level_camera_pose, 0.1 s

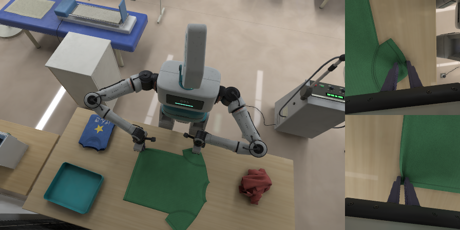R -170 1306 412, 0 100 0, -25 0 -97, 12. L 185 1306 401, 0 100 0, 25 0 97, 25. Base. Camera 2100, 2 89 46, 100 -2 0
R458826353500600500475500403012 L546826350500600500525500597025 B500500500

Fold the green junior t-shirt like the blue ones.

R457827352500600500475500403007 L546827349500600500525500597015
